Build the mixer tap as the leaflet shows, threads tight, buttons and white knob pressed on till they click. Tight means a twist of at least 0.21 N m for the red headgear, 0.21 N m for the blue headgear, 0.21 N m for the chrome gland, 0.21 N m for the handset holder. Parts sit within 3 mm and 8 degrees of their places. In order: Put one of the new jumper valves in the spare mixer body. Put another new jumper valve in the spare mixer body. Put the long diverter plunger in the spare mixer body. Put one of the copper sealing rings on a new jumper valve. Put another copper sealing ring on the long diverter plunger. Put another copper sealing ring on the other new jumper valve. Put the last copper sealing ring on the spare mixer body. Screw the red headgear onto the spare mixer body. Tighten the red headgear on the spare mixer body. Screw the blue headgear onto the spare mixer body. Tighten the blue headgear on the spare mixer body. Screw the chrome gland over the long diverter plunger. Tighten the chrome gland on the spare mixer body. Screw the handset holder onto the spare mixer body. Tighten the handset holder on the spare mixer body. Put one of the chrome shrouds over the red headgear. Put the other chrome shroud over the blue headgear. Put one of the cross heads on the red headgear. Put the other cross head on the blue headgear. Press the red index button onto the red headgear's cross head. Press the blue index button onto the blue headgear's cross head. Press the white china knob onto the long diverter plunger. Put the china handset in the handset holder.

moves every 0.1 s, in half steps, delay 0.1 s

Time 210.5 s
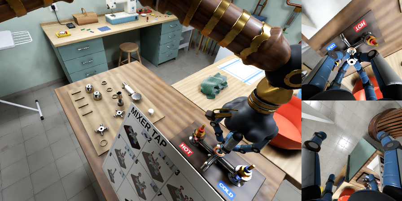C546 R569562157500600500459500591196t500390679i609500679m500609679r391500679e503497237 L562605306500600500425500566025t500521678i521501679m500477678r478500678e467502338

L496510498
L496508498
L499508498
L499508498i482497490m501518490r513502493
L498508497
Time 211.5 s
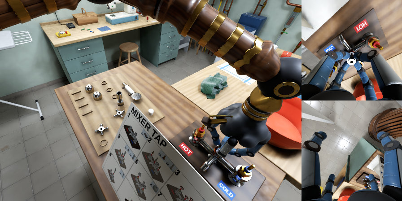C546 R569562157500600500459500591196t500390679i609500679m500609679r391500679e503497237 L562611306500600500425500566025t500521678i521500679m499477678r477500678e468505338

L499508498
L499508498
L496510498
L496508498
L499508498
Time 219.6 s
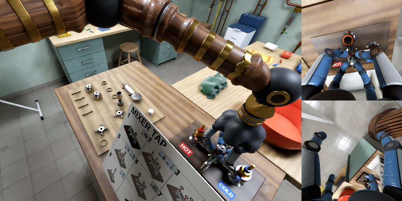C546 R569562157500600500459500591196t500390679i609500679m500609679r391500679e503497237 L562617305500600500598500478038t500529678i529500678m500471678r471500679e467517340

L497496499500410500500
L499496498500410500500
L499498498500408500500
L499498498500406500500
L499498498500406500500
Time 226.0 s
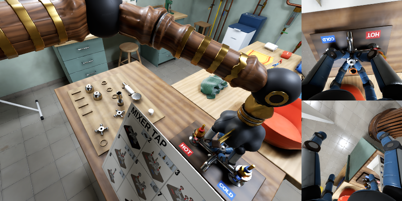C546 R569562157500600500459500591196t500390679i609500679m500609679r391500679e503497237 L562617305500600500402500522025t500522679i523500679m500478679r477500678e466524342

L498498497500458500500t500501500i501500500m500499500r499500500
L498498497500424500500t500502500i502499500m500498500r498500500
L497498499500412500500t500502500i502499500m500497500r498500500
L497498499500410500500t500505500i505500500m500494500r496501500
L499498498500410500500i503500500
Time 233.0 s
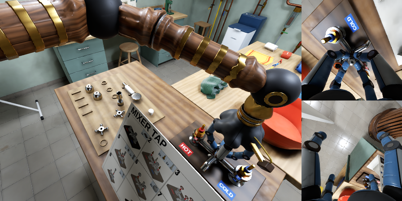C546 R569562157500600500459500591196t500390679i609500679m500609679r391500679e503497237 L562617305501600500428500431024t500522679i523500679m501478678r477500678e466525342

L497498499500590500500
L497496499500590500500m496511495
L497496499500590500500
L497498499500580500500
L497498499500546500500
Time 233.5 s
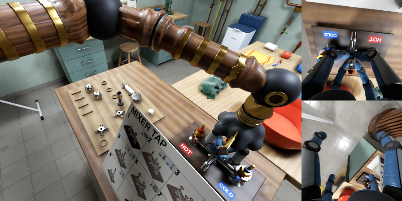C546 R569562157500600500459500591196t500390679i609500679m500609679r391500679e503497237 L562617305500600499401500510024t500522679i523500679m500478679r477500678e466526342

hold
hold
Li487504493
Lt500496498i494502497m498505498r506499497
L499496498502490499500t500501500i500499500m500500501r499500500
L499496498502456499500i501500500m500499500
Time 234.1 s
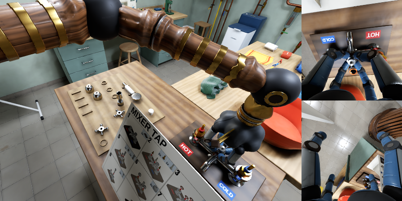C546 R569562157500600500459500591196t500390679i609500679m500609679r391500679e503497237 L562617305500600499402500522025t500522679i523500679m500477679r477500679e465526342

L497498499500424500500t500501500i501500500m499498500r498500500
L499498498500410500500t500502500i502500500m499498499r498500500
L499498498500408500500t500503500i503500500m499498499r496500500e509508495
L498498497500410500500t500506499i505500499m499496499r496500500
L499496498500410500500i503500500
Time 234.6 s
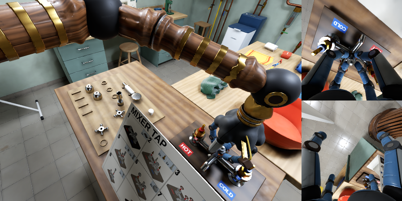C546 R569562157500600500459500591196t500390679i609500679m500609679r391500679e503497237 L562617306500600500414500449033t500526679i526500679m500474679r473500678e466525342

L499496498500410500500t500502500i502500500
L498498497500410500500m500499500
L498498497500410500500
L499498498500410500500
L499498498502410499500
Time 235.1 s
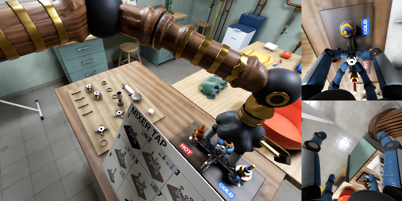C546 R569562157500600500459500591196t500390679i609500679m500609679r391500679e503498237 L562617305500600500484500401039t500529679i529500679m500471679r471500679e466524342

L498498497502410499500e505508497
L498498497499410498500
L497498499499410498500
L497498499500412500500
L499498498500412500500
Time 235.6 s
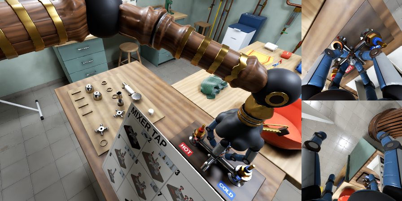C546 R569562157500600500459500591196t500390679i609500679m500609679r391500679e504497237 L562617305500600500566500425039t500529679i529500679m500471679r471500679e466524342

L498498497500410500500
L498498497500410500500
L498498497500410500500
L499498498500410500500
L499496498502410499500
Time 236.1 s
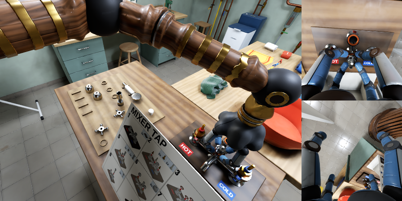C546 R569562157500600500459500591196t500390679i609500679m500609679r391500679e503497237 L562617305500600500600500503039t500529679i529500679m500471679r471500679e466523342

L499496498502410499500
L498496497500410500500
L498498497500410500500
L499498498500410500500
L499498498500410500500
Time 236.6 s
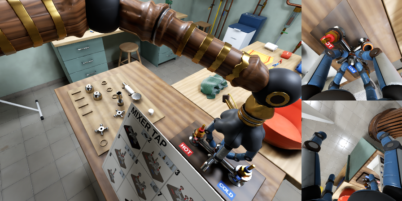C546 R569562157500600500459500591196t500390679i609500679m500609679r391500679e503497237 L562617305500600500561500579039t500529679i529500679m500471679r471500679e467521341

L499498498500410500500
L498498497500410500500
L498498497500410500500
L499498498500410500500
L499496498500410500500
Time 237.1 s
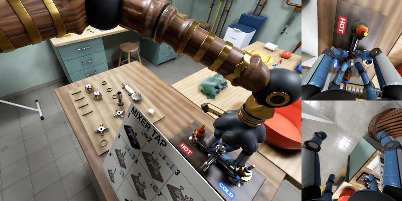C546 R569562157500600500459500591196t500390679i609500679m500609679r391500679e503497237 L562617305500600500477500597039t500529679i529500679m500471679r471500679e467519341

L498496497500412500500e514470485
L496498498500418500500e520434472
L497496499500448500500e518452475
hold
hold
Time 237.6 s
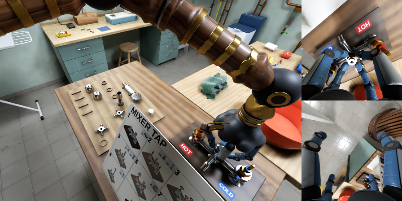C546 R569562157500600500459500591196t500390679i609500679m500609679r391500679e503497237 L562616305500600500422500562039t500529679i529500679m500471679r471500679e469508337

hold
hold
L499498498
Lt500495500i495500500m500504500r504500500
L499498498500502500500
L499498498500506500500t500495500i495500500m500504500r505500500
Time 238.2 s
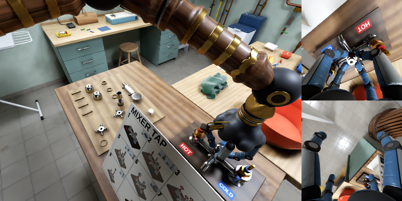C546 R569562157500600500459500591196t500390679i609500679m500609679r391500679e503497237 L562617305500600500422500563037t500528679i528500679m500471679r472500679e469508337

L498498497500510500500t500495500i495500500m500505500r505500500
L498498497500530500500t500501500i495500500m500505500r505500500
L499500498500564500500t500501499i495500500m501500500r505500500
L499500498500588500500t500496498i497500498m501503498r503500498
L496500498500594500500t500492497i492501495m501508495r507499495e491564517
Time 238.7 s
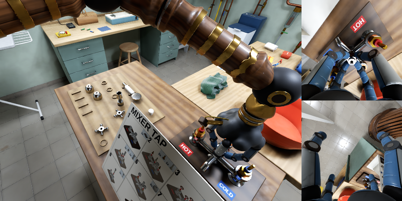C546 R569562157500600500459500591196t500390679i609500679m500609679r391500679e503497237 L562616305500600500442500582031t500526679i522499680m499475680r477501680e469509338

L496500498502594499500t500489496i487501493m500513494r513499493e490572518
L499498498502594499500t500490495i486502492m500513494r515498492
L498498497500594500500t500491496
L498498497500594500500
L498498497500594500500t500491496i487503493m499512494r513498493
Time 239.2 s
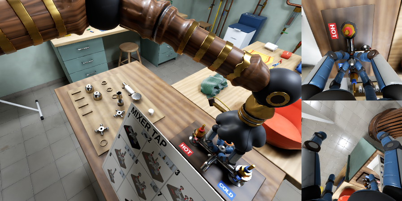C546 R569562157500600500459500591196t500390679i609500679m500609679r391500679e503498237 L562617306500600500530500595025t500522678i521498678m500477678r478501678e467519341

L498498497500594500500
L498498497500594500500
L498498497500594500500
L498498497500594500500
L498498497500592500500
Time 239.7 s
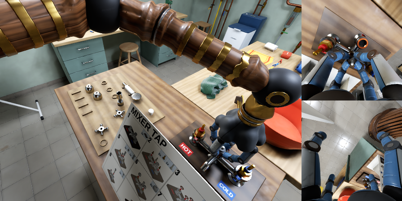C546 R569562157500600500459500591196t500390679i609500679m500609679r391500679e503498237 L562617306500600500594500534025t500522679i521498678m500477678r478501678e467521341

L496498498500590500500t500490495i487504493r514497493
L496498498500590500500
L496498498500590500500
L496498498500590500500i488504494m499511495r513496493
L496498498500590500500
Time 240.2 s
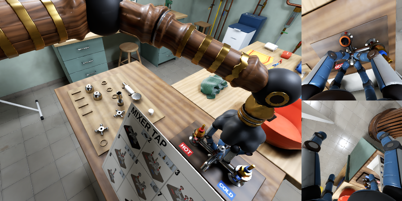C546 R569562157500600500459500591196t500390679i609500679m500609679r391500679e503498237 L562617305500600500586500448025t500522679i521498679m500477678r478501678e466523342

L496498498500590500500
L497498499502590499500
L497498499502590499500
L497498499500588500500i486504493m497512494
L497498499501588502500
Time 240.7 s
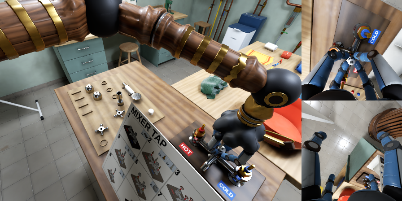C546 R569562157500600500459500591196t500390679i609500679m500609679r391500679e503498237 L562617305501600500523500403025t500522679i522498679m501477678r478501678e466524342

L497498499501590502500
L497498499500590500500
L497498499500590500500
L497498499500590500500
L499498498500590500500t500490495i487505494r513497494
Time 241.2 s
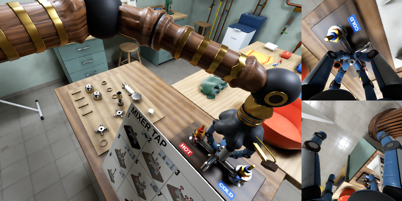C546 R569562157500600500459500591196t500390679i609500679m500609679r391500679e503498237 L562617305500600500433500425025t500522678i522498679m500477678r478501678e466525342

L499498498502590499500
L499498498502590499500
L499498498500590500500
L499498498500580500500
L499498498500546500500
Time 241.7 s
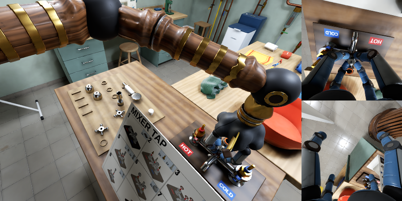C546 R569562157500600500459500591196t500390679i609500679m500609679r391500679e503498237 L562617305500600499400500504025t500522678i521498679m500477678r478501679e465526342

hold
hold
L499498498502500499500i488504494m497511495r512496494
L499498498502498499500t500495498i494502497m499505498r506498497
L499498498500490500500t500501500i500501500m501500500r500501500
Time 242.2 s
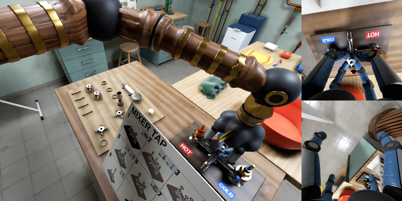C546 R569562157500600500459500591196t500390679i609500679m500609679r391500679e503498237 L562617305500600500403500524025t500522679i521498679m500477678r478501679e466526342

L499498498500456500500i501500500m500499500r499500500
L499498498500422500500t500501500i501500500m499499500r498500500
L499498498500408500500t500502500i502500500m499498500r498500500
L498498497500406500500t500503500i503500500m499497500r497500500
L498498497500406500500t500505499i506501499m499494499r495500500
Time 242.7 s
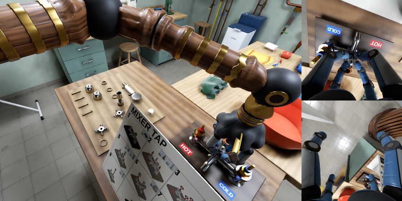C546 R569562157500600500459500591196t500390679i609500679m500609679r391500679e503498237 L562617305500600500404500473031t500525679i524498680m501475679r476501679e466525342

L499498498500406500500m499495500
L497498499500406500500t500502500i503501500m500498500r497499500
L496498498500408500500
L496498498500408500500
L499498498500406500500
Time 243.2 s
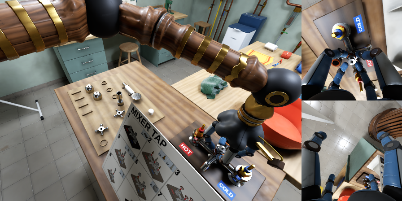C546 R569562157500600500459500591196t500390679i609500679m500609679r391500679e503498237 L562617305500600500462500407040t500530679i529499679m500470678r471500679e466524342

L499498498500406500500
L499498498502408499500
L499496498502408499500
L498496497499406498500
L498498497499406498500
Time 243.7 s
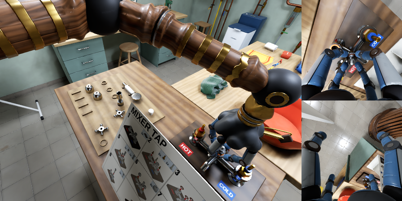C546 R569562157500600500459500591196t500390679i609500679m500609679r391500679e503498237 L562617306500600500542500409040t500529679i529500679m500470678r471500679e466522342

L499500498500406500500
L499498498500408500500
L498498497500408500500
L498498497500406500500e504504495
L499496498500406500500
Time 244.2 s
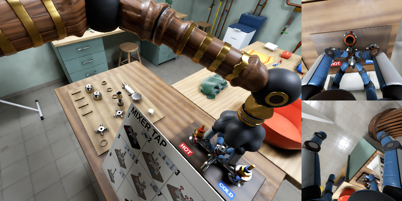C546 R569562157500600500459500591196t500390679i609500679m500609679r391500679e503498237 L562617305500600500599500487040t500529679i529500679m500470678r471500679e467520341

L497496499500408500500
L499496498500408500500
L498498497500406500500
L498498497500406500500
L499498498500406500500
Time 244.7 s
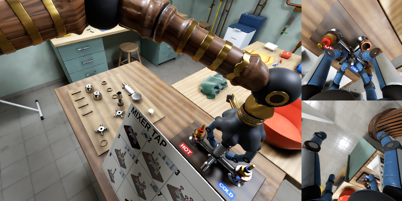C546 R569562157500600500459500591196t500390679i609500679m500609679r391500679e503498237 L562617305500600500571500571040t500529679i529500679m500470678r471500679e467518341

L499498498500406500500
L499498498500408500500
L498498497500408500500
L496498498500406500500
L497498499500406500500e512476486
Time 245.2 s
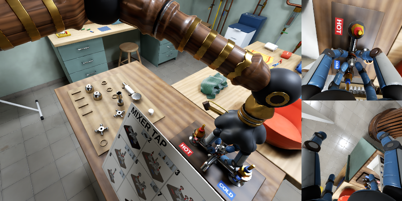C546 R569562157500600500459500591196t500390679i609500679m500609679r391500679e503498237 L562617305500600500487500599040t500529679i529500679m500470678r471500679e468515340

L499498498500408500500e517462478
L499496498500430500500e518462475
L499496498500468500500
L499496498500492500500
hold
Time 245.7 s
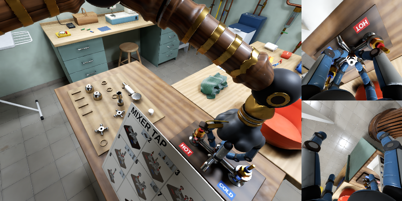C546 R569562157500600500459500591196t500390679i609500679m500609679r391500679e503498237 L562617305500600500427500568040t500529679i529500679m500470678r471500679e470506336

hold
L497498499
hold
hold
L499498498500502500500t500497500i497500500m500502501r503500500
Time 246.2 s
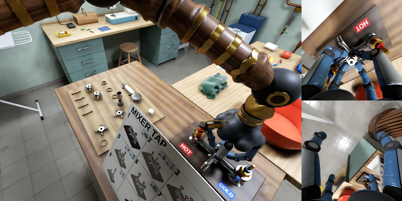C546 R569562157500600500459500591196t500390679i609500679m500609679r391500679e503498237 L562617305500600500426500568040t500529679i529500679m500470678r471500679e470506336

L499498498500506500500t500495500i494500500m500504501r505500500
L499498498500508500500t500495500m500505500r505500500
L499498498500514500500t500495500i494500500m500506500r505500500
L498498497500546500500t500495500i494500500m500506500r506500500e500524504
L498498497500578500500t500500499i497500500m500501500r506500500e493552516
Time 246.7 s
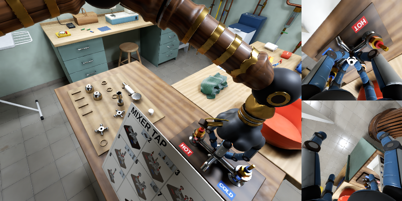C546 R569562157500600500459500591196t500390679i609500679m500609679r391500679e503498237 L562617305500600500435500576030t500524679i523499680m500475680r476500679e470507336

L499500498500590500500t500496498i495501497m500505497r505500497e488586523
L497500499500594500500t500488494i483502490m500517491r517499490e494582517
L497500499500594500500t500480489i472502482m500527484r527498482
L498498497502592499500t500478487i467503479m500531480r532498479
L498496497502592499500t500480488
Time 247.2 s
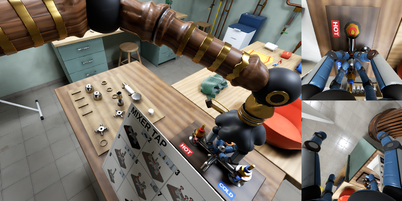C546 R569562157500600500459500591196t500390679i609500679m500609679r391500679e504497237 L562617306500600499509501600024t500521678i522498679m500478679r478501679e467521341

L498496497500594500500i469504480m500530481
L498496497500594500500r531497480
L496496498499592498500
L496496498499592498500
L496496498502594499500
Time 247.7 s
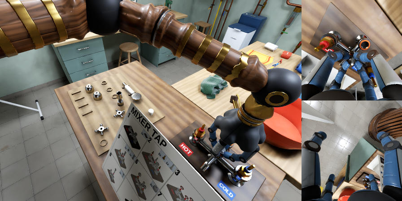C546 R569562157500600500459500591196t500390679i609500679m500609679r391500679e503497237 L562617305500600500584500554023t500521678i521498678m500478678r478502678e466522342

L496496498502594499500i469505480r531496480
L496496498500592500500
L497496499500592500500
L497496499500584500500
L496496498500572500500e505518497
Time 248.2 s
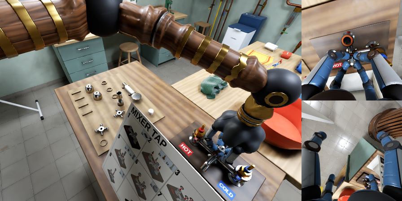C546 R569562157500600500459500591196t500390679i609500679m500609679r391500679e503497237 L562617305501600500591499459023t500521678i521498679m500478678r479501678e466523342

L497496499500564500500i469506480m499529482r531495480
L497496499500562500500
L497496499500562500500
L497496499500562500500
L497496499500562500500
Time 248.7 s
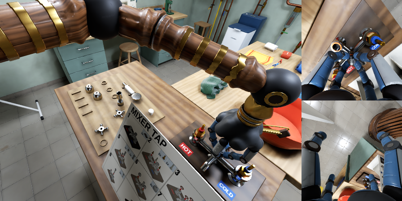C546 R569562157500600500459500591196t500390679i609500679m500609679r391500679e503497237 L562617305501600500550499413023t500521678i521498679m500478678r479501678e466525342

L497496499500562500500i469507480r531494480
L497496499500562500500
L497496499501562502500
L497496499501562502500
L496496498500562500500i469509479m501529482r531492479
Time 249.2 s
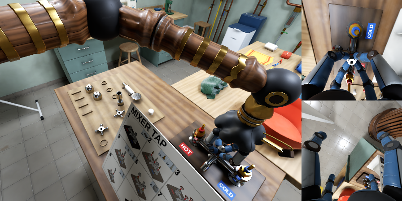C546 R569562157500600500459500591196t500390679i609500679m500609679r391500679e503497237 L562617305500600500492500400023t500521678i521497678m499479678r478503678e466526342

L496496498500562500500
L497496499500564500500i469512479m503528482r531489479
L497496499500564500500
L497496499500564500500i469516479m507528482r531484479
L497496499502554499500i469517479m507528483
